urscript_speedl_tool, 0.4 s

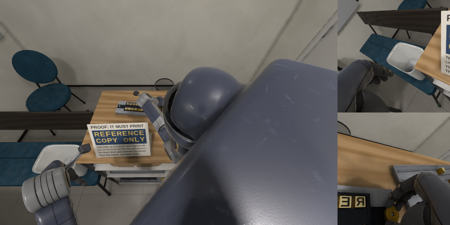R -64 735 566, 0 100 4, 60 -3 80, 17, tips 10 31 124, 24 61 125, 5 65 125, -10 43 56, -22 42 51. L -351 542 108, 0 100 0, 88 0 -47, 96, tips 15 12 123, 21 -106 124, 4 -106 125, -13 -107 122, -28 -104 102. Base. Head -62 54. Camera 772, 0 81 59, 100 0 0

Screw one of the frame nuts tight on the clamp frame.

speedl(in_tool([0.000, 0.000, 0.000, 0.00, 0.00, 0.00]), a=5) # right
rq_move(192) # right
set_thumb([-0.032, -0.077, 0.025]) # right
set_index([0.007, 0.035, 0.007]) # right
set_middle([0.000, 0.042, 0.012]) # right
set_ring([0.000, 0.000, 0.000]) # right
set_little([0.000, 0.000, 0.000]) # right
speedl(in_tool([0.000, 0.000, 0.000, 0.00, 0.00, 0.00]), a=5) # left
rq_move(0) # left
set_thumb([0.000, 0.000, 0.000]) # left
set_index([0.000, 0.000, 0.000]) # left
set_middle([0.000, 0.000, 0.000]) # left
set_ring([0.000, 0.000, 0.000]) # left
set_little([0.000, 0.000, 0.000]) # left
set_base([0.000, 0.000, 0.000])
set_head([0.00, 0.00])
